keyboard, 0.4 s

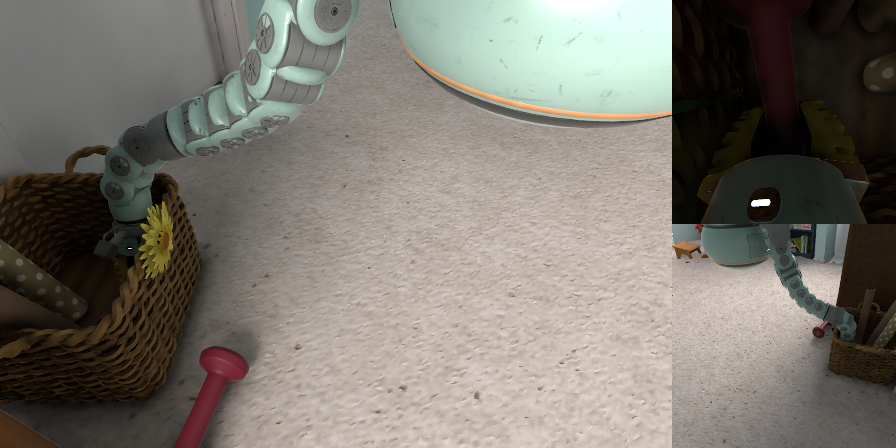R -361 604 458, -4 94 -34, -100 -6 -3, 31. Camera 684, 0 71 70, 100 0 0

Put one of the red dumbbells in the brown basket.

> d1 f23 s1 x28
